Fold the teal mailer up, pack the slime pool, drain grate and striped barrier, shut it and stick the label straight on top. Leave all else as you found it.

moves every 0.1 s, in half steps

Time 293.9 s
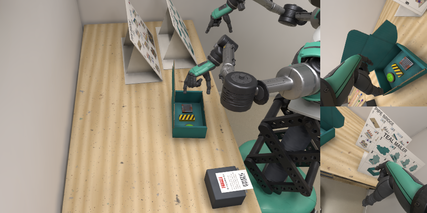C546 R576695566510600498401510511071t515488623i515604624m506543574r490540566l479539560e668684584 L542705468499590457600500498056t515501624i515405625m506457574r490460566l479461559e560645404

B499499507
B496496521
B492493539
B489490554
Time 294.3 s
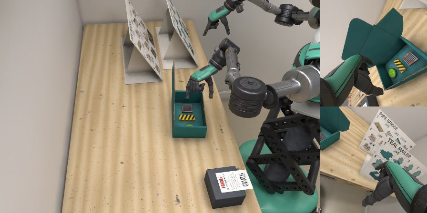C546 R571695560510600499401510503071t515488623i515604624m506543574r490540566l479539560e664684584 L545706459503590457600500506056t515501624i515405625m506457574r490460566l479461559e566645399

L504496498502500501500 B487488564
L503498500 B486486569
B486486569
B487488563
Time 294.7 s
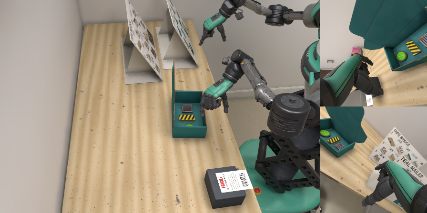C546 R564695541510600501402510484071t515488623i515604624m506543574r490540566l479539560e650684583 L558705437510591459597500525056t515501624i515405625m506457574r490460566l479461559e590645382

B490491552
B493493537
B496496519
hold
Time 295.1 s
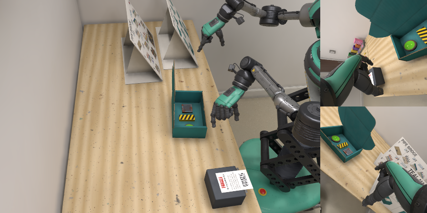C546 R562695531509600502404510475071t515488623i515604624m506543574r490540566l479539560e641684581 L565705428514591460594500534056t515501624i515405625m506457574r490460566l479461559e605645374

hold
hold
hold
hold
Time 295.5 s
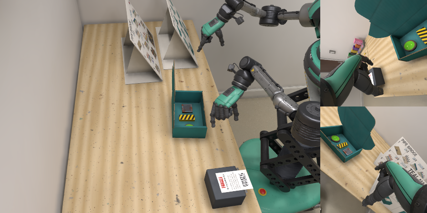C546 R562695532509600502404510475071t515488623i515604624m506543574r490540566l479539560e641684581 L565705428514591460594500534056t515501624i515405625m506457574r490460566l479461559e605645375

hold
hold
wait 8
E495501
E475505
